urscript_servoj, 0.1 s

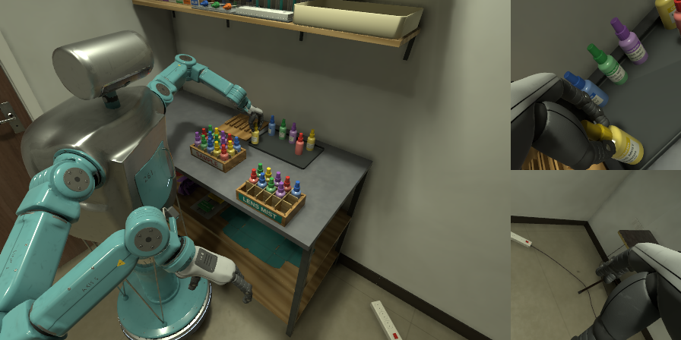R joints 36 72 -11 130 65 -87 41, 439 -348 200, 0 0 -100, 100 0 0, 96, tips 15 -12 123, 21 106 124, 4 106 125. L joints 53 96 -60 122 48 -74 92, 396 520 98, 0 0 -100, -59 -81 0, 15, tips 16 -31 124, 24 -61 125, 5 -62 125. Torso joints 301. Base. Camera 548 -621 752, -10 78 -62, 99 14 1
servoj([0.6363, 1.2648, -0.1859, 2.2682, 1.1293, -1.5223, 0.7146]) # right
rq_move(0) # right
set_thumb([0.015, -0.012, 0.123]) # right
set_index([0.021, 0.106, 0.124]) # right
set_middle([0.004, 0.106, 0.125]) # right
servoj([0.9215, 1.6785, -1.0459, 2.1296, 0.8310, -1.2830, 1.6100]) # left
rq_move(215) # left
set_thumb([0.016, -0.031, 0.124]) # left
set_index([0.024, -0.061, 0.125]) # left
set_middle([0.005, -0.062, 0.125]) # left
set_torso([0.301])
set_base([0.000, 0.000, 0.0000])

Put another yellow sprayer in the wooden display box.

servoj([0.6354, 1.2651, -0.1856, 2.2677, 1.1292, -1.5214, 0.7143]) # right
servoj([0.9822, 1.6957, -0.9490, 2.1537, 0.9383, -1.3772, 1.5150]) # left
rq_move(253) # left
set_thumb([0.017, -0.050, 0.117]) # left
set_index([0.022, -0.052, 0.122]) # left
set_middle([0.005, -0.051, 0.121]) # left
